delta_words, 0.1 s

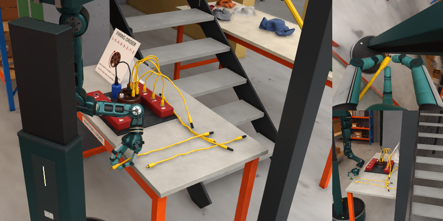R -151 1090 1413, -55 75 -37, -79 -33 51, 26, tips 0 -22 152, 18 10 152, -19 11 152. Base. Camera 1952, 3 50 87, 100 -6 0

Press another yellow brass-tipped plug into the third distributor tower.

R right 1 down 7 away 2 tipaway 1 tipright 1 open 1t500500500i501500501m499500500 B500500500
